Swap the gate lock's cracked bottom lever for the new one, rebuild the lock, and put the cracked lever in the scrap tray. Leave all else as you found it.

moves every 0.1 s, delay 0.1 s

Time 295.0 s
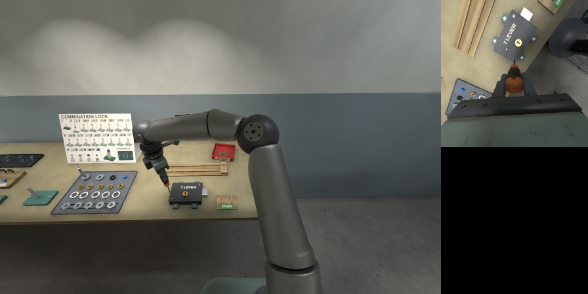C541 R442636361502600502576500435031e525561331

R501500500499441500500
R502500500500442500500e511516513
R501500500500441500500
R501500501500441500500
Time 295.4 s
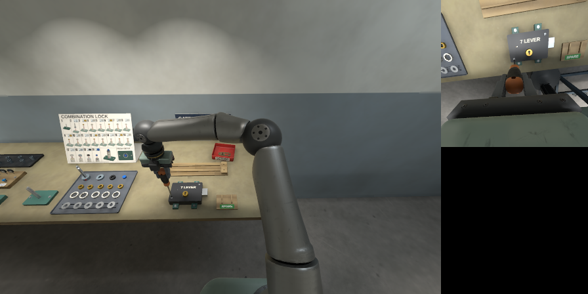C541 R442637361500600502598500519031e529568336

R500500501499442500500e507519511
R501501501499444500500
R501506501500457500500
R500509499500477500500
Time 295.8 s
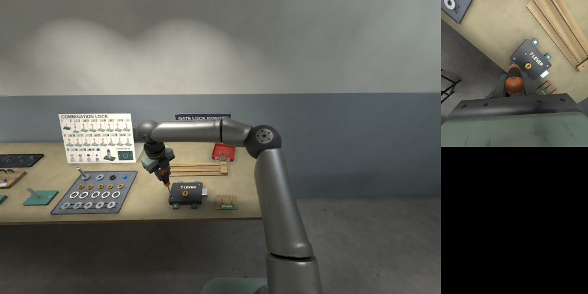C541 R443637361498600501550500586031e532575340

R500507499500512500500
R500505499500543500500e497491495
R499505499500557500500e495488493
R499505500499560500500e492486491
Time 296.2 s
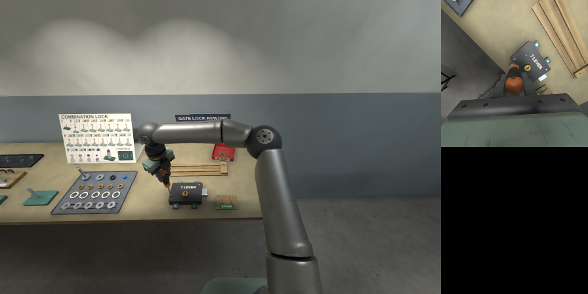C541 R442638361498600502566500576031e531573340

R499505500499560500500e491485490
R498505500500560499500e490485490
R498505500500560499500e489486490
R499505500500561500500e489487489
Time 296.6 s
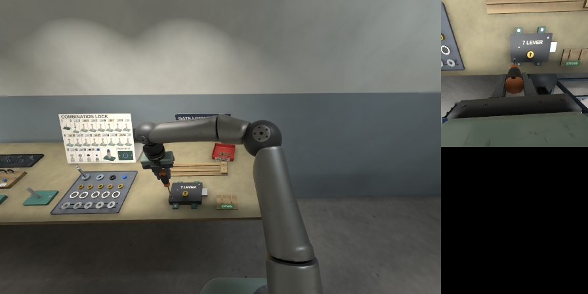C541 R442638361500600502600500497031e528566335

R500505500500561500500e490488489
R499505501500560500500e489488489
R499505501500560499500e488489490
R499505501500560499500e488490490
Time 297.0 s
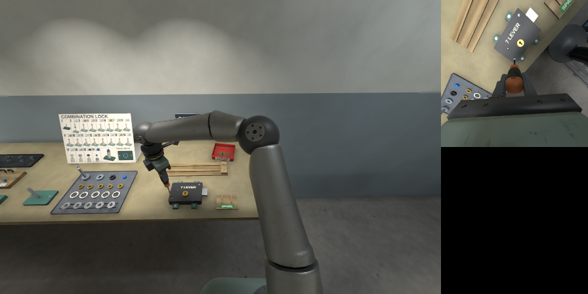C541 R441638361502600501550500413031e522559329

R500505501500560500500e489490489
R501505501500560500500e490491489
R501505501499561500500e490492490
R501505501499561500500e490492490
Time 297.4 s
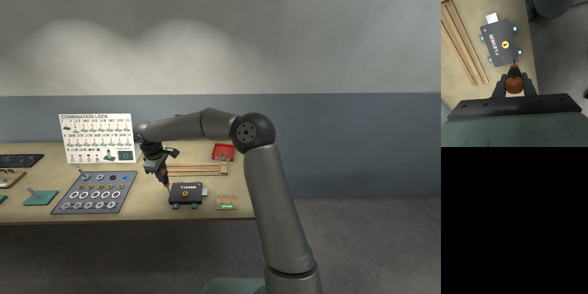C541 R441638362502600500475501403031e519555325

R501505501500560499500e490492489
R501505500500560499500e490493489
R501505500499561500500
R502505500499561500500
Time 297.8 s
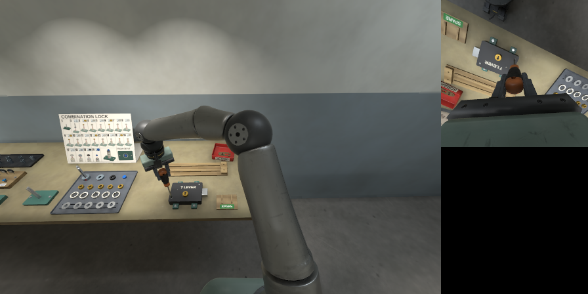C541 R442638362501600499408500460031e515551320

R501505500499560500500
R501505499500560500500
R501505499500560499500e491494489
R501505499500560500500
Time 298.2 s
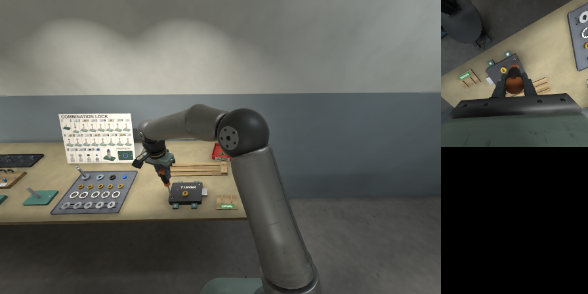C541 R442638362499600498412500547031e511547314

R501505499499561500500
R500505498500561500500
R500505498500560499500
R500505499500556500500
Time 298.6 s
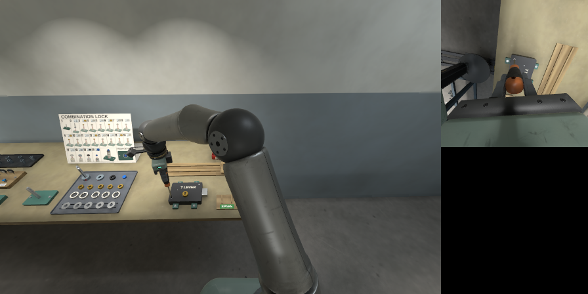C541 R442638362498600500493500600031e506544307

R500505499499536500500
hold
R500505500500503500500
hold
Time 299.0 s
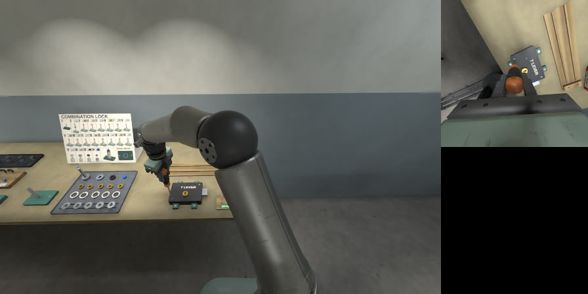C541 R442638361498600501534500594031e504543304

hold
R500498500500498500500
R500493500500494500500e505499502
R500493500500484500500
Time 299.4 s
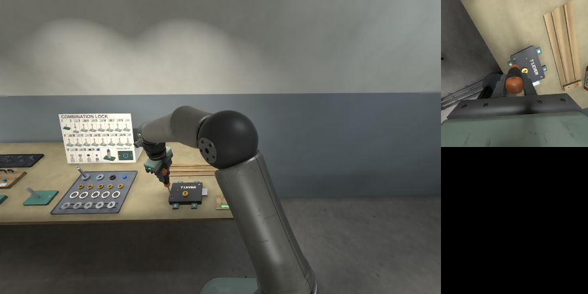C541 R443638361498600501533500595031e504543304

R501497501500471500500
R500500501499457500500
R500501502499447500500
R499501502500443500500
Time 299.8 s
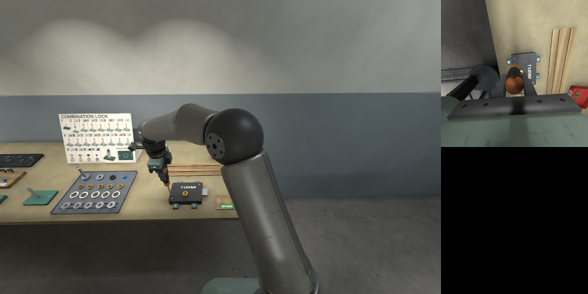C541 R443637361498600499479501598031e508544309

R498500501500442500500e510507515
R499500500500441500500
R500500501499442500500
R499500500499442500500
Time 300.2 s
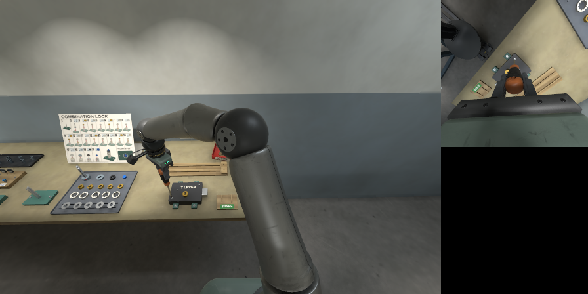C541 R442637362499600498417500555031e511547313

R498500500500441500500
R499500500500441500500e509509514
R499499499499442500500
R499500500499442500500
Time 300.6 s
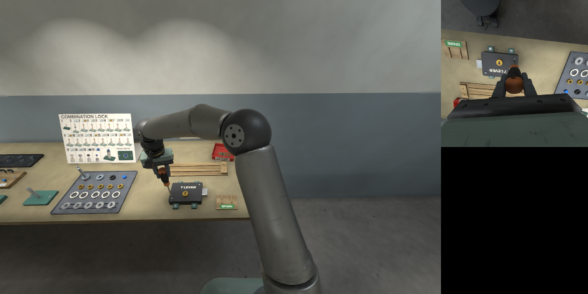C541 R442637362501600498405501469031e515550319

R499500499500442500500
R499500498500441500500e510510512
R500500498500441500500
R500501499499441500500
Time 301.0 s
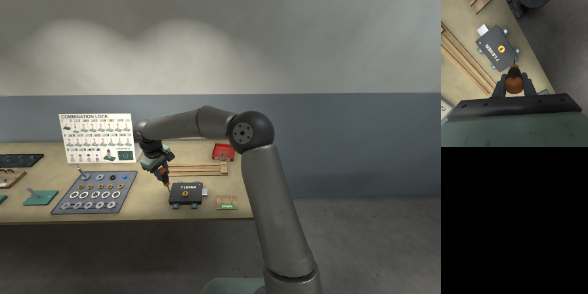C541 R441637361502600500475500403031e520555325

R500500499499442500500
R501500500500442500500e511511512
R501500499500442500500
R501500499500441500500
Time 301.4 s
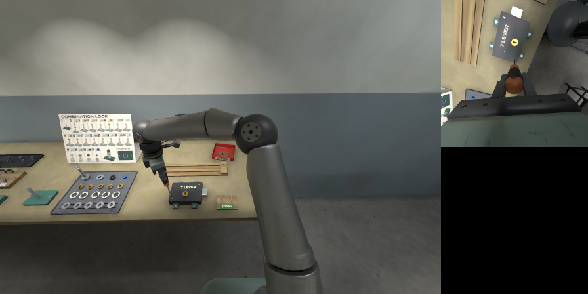C541 R442637361502600501560500420031e524560330

R501500499500441500500e511514512
R501500499499442500500
R502500500499441500500
R501500500500441500500e510516511
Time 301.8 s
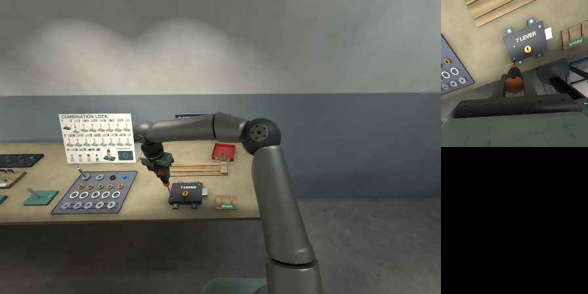C541 R442637361501600502599499485031e527565334

R501500501500442500500
R501501501499442500500
R501501501499444500500e506518510
R501505501500457500500
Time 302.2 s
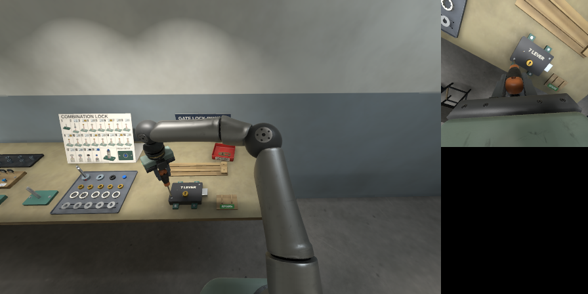C541 R443637361499600501565500576031e531574340

R500509501500477500500
R500507499500512500500
R500505499500543500500e497490495
R499505499500557500500e495487493
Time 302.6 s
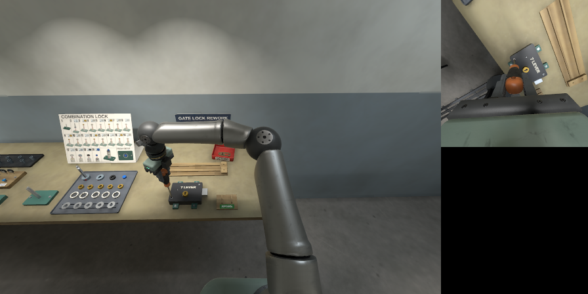C541 R443638361498600501549500587031e532575340

R499505499500560500500e492485491
R498505499500560500500e491485490
R498505500500560500500e490486490
R499505500499560500500e490486490
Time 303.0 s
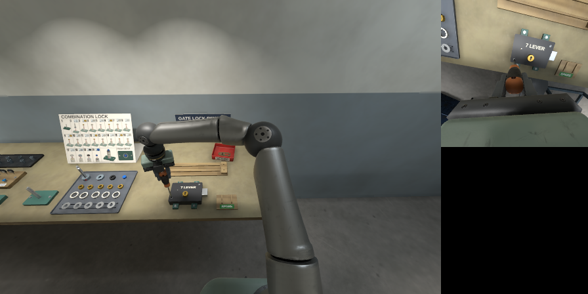C541 R442638361499600502598500519031e529568337

R499505500500561500500e489486489
R499505500500561500500e489488490
R499505501500560499500
R499505501499560500500
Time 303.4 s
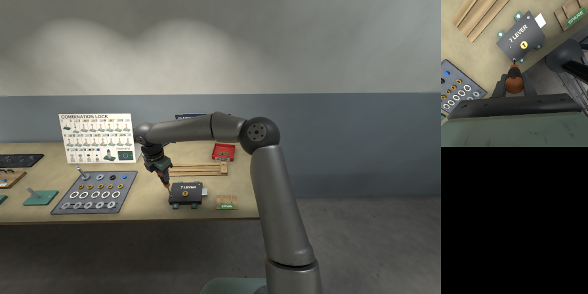C541 R442638361501600502576500435031e525562332

R500505501500560500500
R500505501500560500500e489491490
R500505501499560499500e490493491
R500505502499561500500e490493491
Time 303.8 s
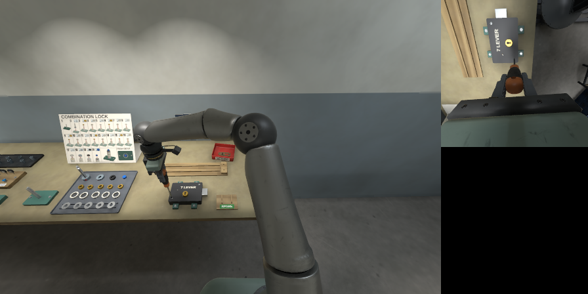C541 R441638361502600500497501400031e520556326

R501505501500561500500e490492490
R501505501500560499500e490492489
R501505500500560500500e490492489
R502505500500561500500e491492489
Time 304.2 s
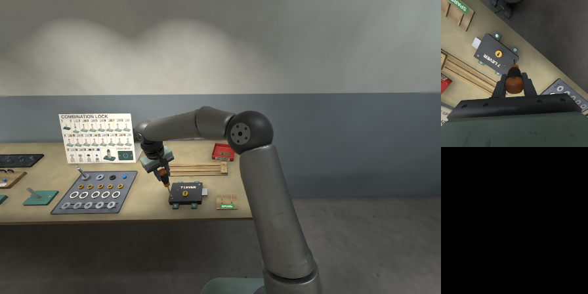C541 R441638362501600499420500441031e516552322

R502505500499560500500
R501505500499560500500
R501505499500561499500
R501505499500560499500
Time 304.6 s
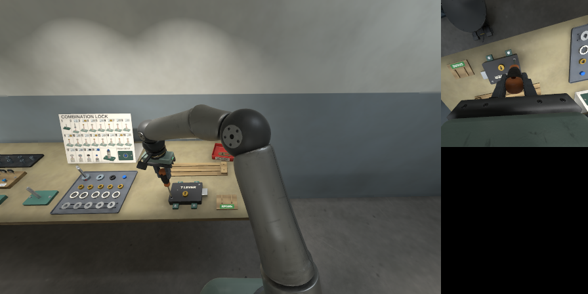C541 R442639362499600498403500526031e513548316

R501505499500560500500
R501505499500560500500e492495490
R501505498500560500500
R501505499499560500500
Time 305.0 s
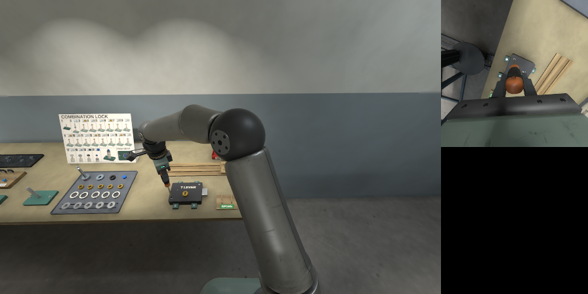C541 R442639362498600500470500595031e508545309

R500505498500557500500
R500505499500536500500
hold
R500505500499503500500
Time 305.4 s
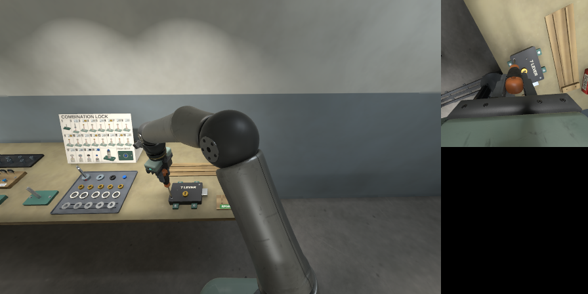C541 R443639361498600501533500594031e505543305

hold
R500504500
R500498500499498500500
R500493500499494500500
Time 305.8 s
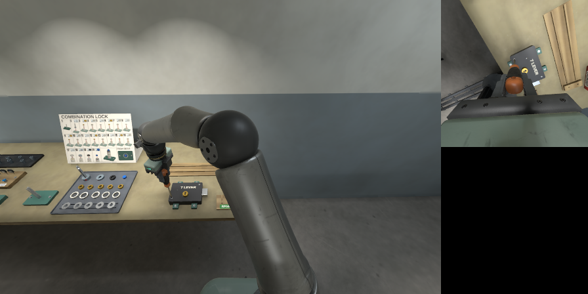C541 R443639361498600501534500594031e505543305

R500493500500484500500
R500497501500471500500
R500501501500457500500
R500501502500447500500e511506514
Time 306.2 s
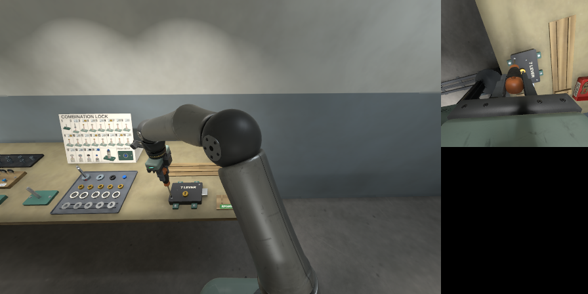C541 R443637361498600500500500600031e507544307

R500500501499442500500
R499500502499442500500
R498500501500442500500
R499500501500442500500
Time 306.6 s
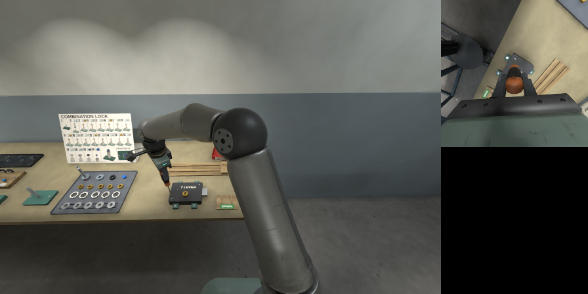C541 R442637362499600498423501564031e511547313

R499500500499441500500e510508515
R499500500499441500500
R499500500500442500500
R498500499500442501500
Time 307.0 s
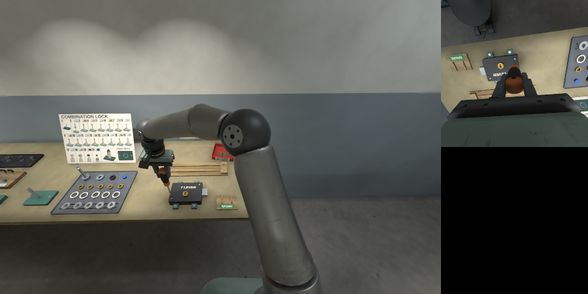C541 R442637362501600498402501480031e515550318

R499500499499441500500e510511513
R499500499500441500500
R499500499500441500500
R500500498500441500500e509510512
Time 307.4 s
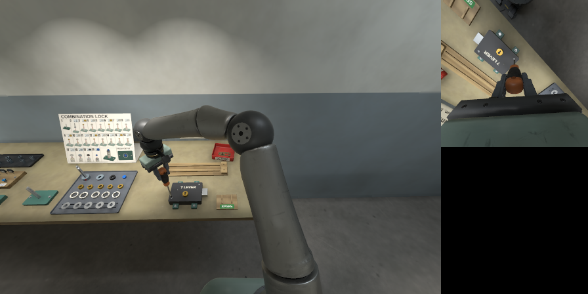C541 R441637362502600499444500417031e518553322

R500501499500442500500
R501500499500442500500
R500499498500441500500e510511512
R501500498499441500500
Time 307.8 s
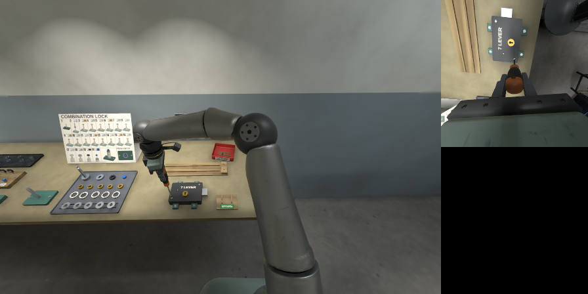C541 R441637361502600501530500405031e522557327

R501501499499442500500
R501500500500442500500e510514512
R501500500500441500500
R502500500500441500500
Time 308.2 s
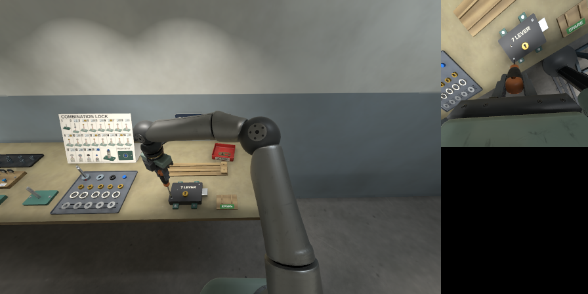C541 R442637361501600502593500464031e526563333

R501500500500441500500e509516511
R502500501500441500500
R501501501499442500500
R501501501500444500500e505518511
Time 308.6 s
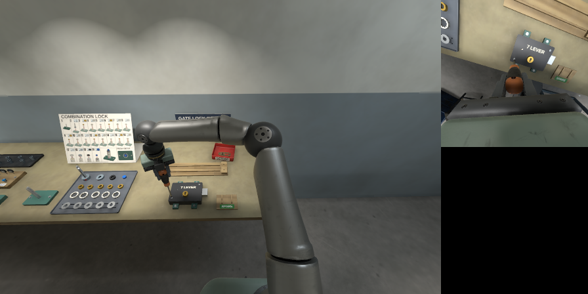C541 R443637361499600502586500551031e530570337

R500505501500457500500
R500509500500473500500
R500507500500487500500
hold
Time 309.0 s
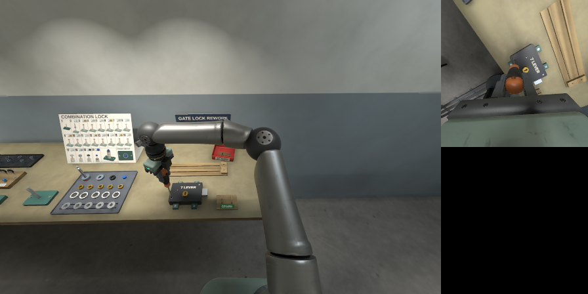C541 R443639361498600501536499593031e532576341

R500505501499500500500
hold
R500505500500505500500
R500505499500525500500
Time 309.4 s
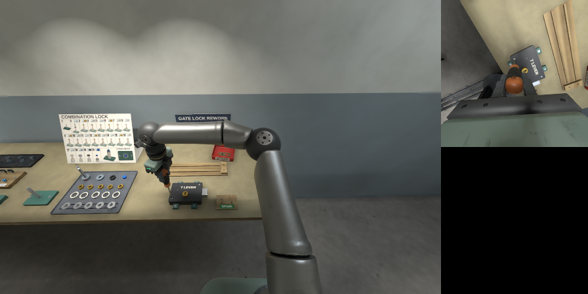C541 R443639361498600501534500594031e532577341

R500505499500548500500e497490494
R499505499500558500500e494488493
R499505499500560500500e492485491
R499505500500560500500e491484490
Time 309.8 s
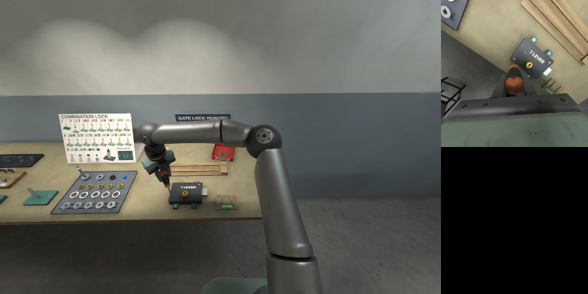C541 R442639361499600502587500550031e530570338

R499505500500560500500e490485490
R498505500500560500500e489486490
R498505500500560499500e488487490
R499505501500561500500e489488490
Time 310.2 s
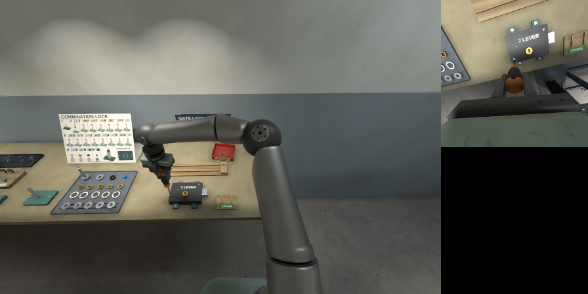C541 R442639361500600502597500474031e527565334

R500505501500561500500
R500505501500560500500
R499505501500560499500
R500505502499560499500e489492491
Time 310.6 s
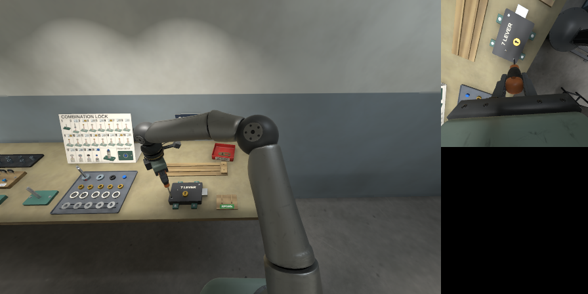C541 R441639361502600501540500408031e522559329

R500505502499561500500e491493491
R501505501500561500500e491492490
R501505500500560499500
R501505501500560499500
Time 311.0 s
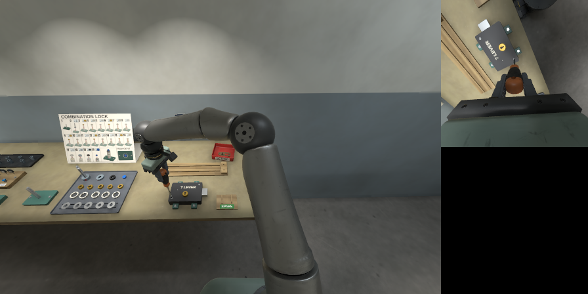C541 R441639362501600499453500412031e518555324

R501505501499561500500
R502505500499561500500
R501505500500560500500e492493490
R501505499500560499500e492494490
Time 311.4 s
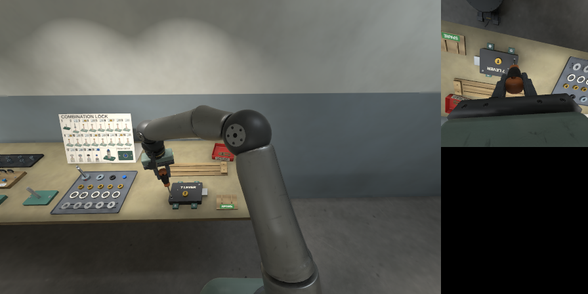C541 R442639362500600498400500493031e513549317

R501505500499561500500
R502505499500561500500
R501505499500560500500
R501505499500560500500
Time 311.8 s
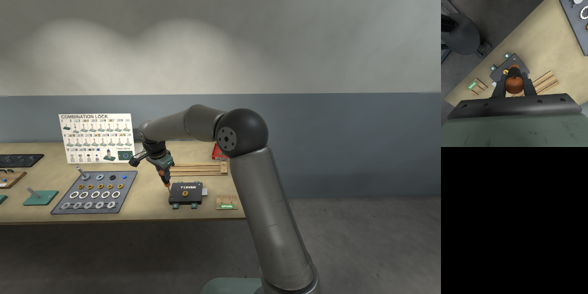C541 R442639362499600499432500573031e509546311

R501505499499561500500e490496489
R500505498500560500500e490496490
R500505498500556500500e490497489
R500505499500535500500
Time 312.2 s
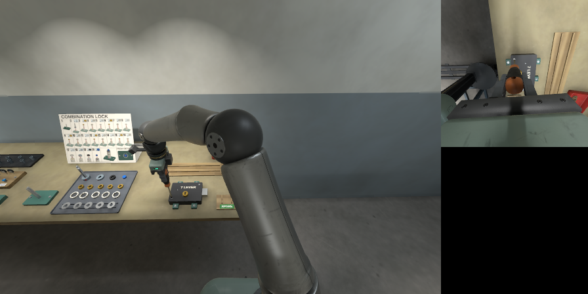C541 R443639361498600501514500599031e505544306

R500505500499514500500
hold
hold
R500499499500498500500
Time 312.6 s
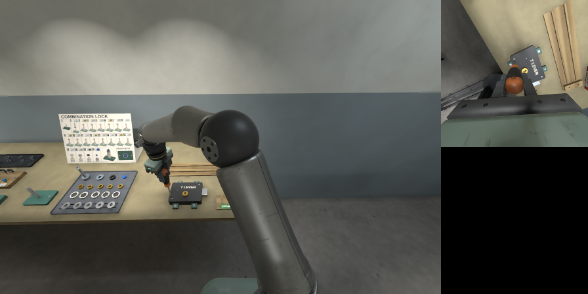C541 R443639361498600501534500594031e505543305

R500493500500494500500
R500493501499483500500
R500497501500471500500
R500501501500458500500
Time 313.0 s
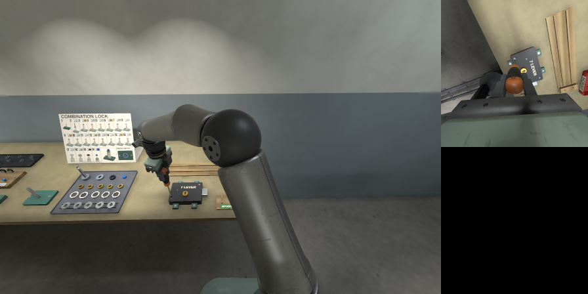C541 R443637361498600500521500598031e506543306

R500500501500447500500
R499500502500442500500e511506515
R499500501500441500500
R499500501499442500500
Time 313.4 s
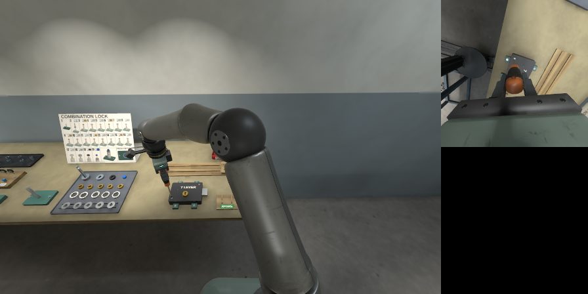C541 R443637362499600499449500586031e509545310

R498500501499442500500
R499500501500441500500
R499500500500441500500e510508514
R499500499500442500500
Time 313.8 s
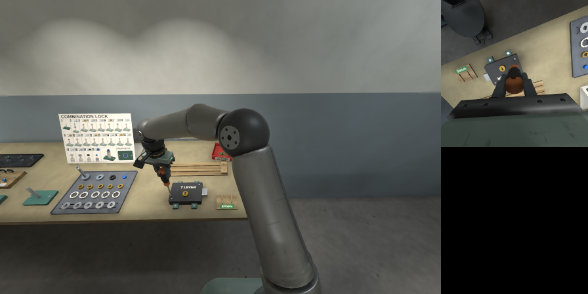C541 R442637362500600498401500514031e513548316

R499500500499442500500
R499500498499441500500
R499500499500441500500e509510512
R499500499500441500500
